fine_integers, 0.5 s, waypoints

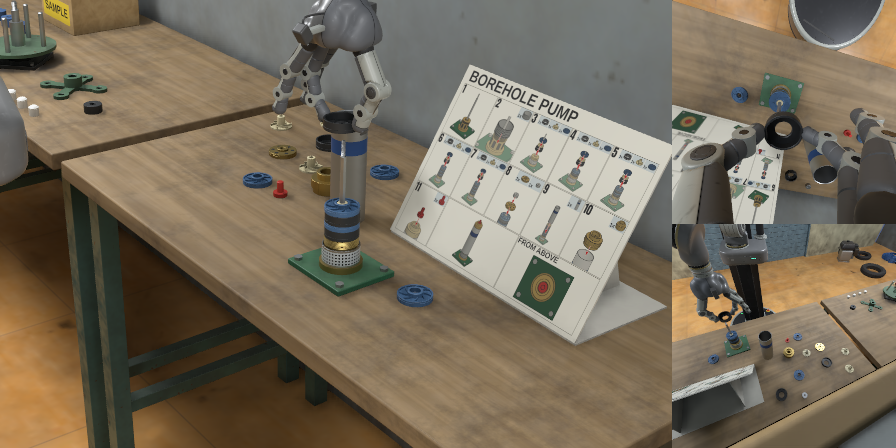R 613 -52 255, 0 0 -100, -42 91 0, 48, tips 0 -37 175, 30 95 176, 0 34 178, -30 95 176. Base. Camera -6 -1420 806, 37 82 -44, 92 -40 2
61309,-5197,25544,6825,-30631,-45,4772,0,-3714,17548,3034,9505,17598,0,3388,17771,-3035,9465,17609,0,0,0

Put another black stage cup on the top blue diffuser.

61362,-6217,25770,6812,-30620,-4,3310,0,-2816,17373,3034,9483,17607,0,1924,17466,-3034,9457,17616,0,0,0
